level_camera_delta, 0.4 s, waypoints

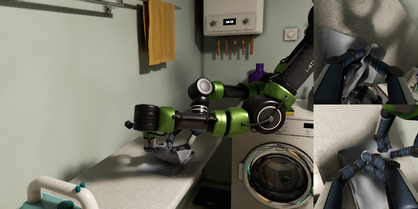R 39 359 918, -70 69 -18, -61 -46 65, 0, tips 0 -8 144, 12 2 147, -12 4 147. L -35 362 955, -2 84 54, 12 -53 84, 0, tips 0 6 145, 12 -8 146, -12 -8 146. Camera 1318, -1 22 98, 100 4 0

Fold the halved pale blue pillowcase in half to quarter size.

R494523483504495501500t500530481i500475484m500473484 L491524487501499501500t500469479i500525487m500525487
